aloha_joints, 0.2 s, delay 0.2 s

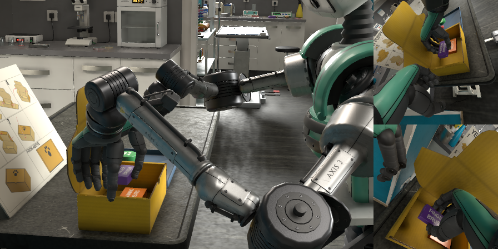R joints 78 14 -72 101 37 -96 74, 499 63 106, 0 1 -100, 100 1 0, 31, tips 16 22 124, 21 69 125, 4 68 125, -12 67 122, -27 65 110. L joints 46 52 -21 106 84 -88 -27, 487 226 134, 0 1 -100, -48 88 1, 41, tips 15 -19 125, 21 -75 125, 4 -75 126, -12 -76 121, -28 -78 109. Torso joints 261. Base. Camera 238 1121 484, 12 -96 -25, -99 -13 2
[0.808, 0.899, -0.371, 1.845, 1.466, -1.532, -0.476, 0.43, 0.015, -0.019, 0.125, 0.021, -0.075, 0.125, 0.004, -0.075, 0.126, -0.012, -0.076, 0.121, -0.028, -0.078, 0.109, 1.354, 0.251, -1.261, 1.759, 0.652, -1.682, 1.291, 0.32, 0.016, 0.022, 0.124, 0.021, 0.069, 0.125, 0.004, 0.068, 0.125, -0.012, 0.067, 0.122, -0.027, 0.065, 0.110, 0.261, 0.000, 0.000, 0.000]

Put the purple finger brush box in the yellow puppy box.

[0.809, 0.900, -0.370, 1.846, 1.467, -1.533, -0.475, 0.43, 0.015, -0.019, 0.125, 0.021, -0.075, 0.125, 0.004, -0.075, 0.126, -0.012, -0.076, 0.121, -0.028, -0.078, 0.109, 1.250, 0.258, -1.359, 1.708, 0.539, -1.553, 1.332, 0.17, 0.014, 0.037, 0.121, 0.021, 0.062, 0.123, 0.004, 0.064, 0.124, -0.013, 0.064, 0.121, -0.027, 0.065, 0.110, 0.260, 0.000, 0.000, 0.000]
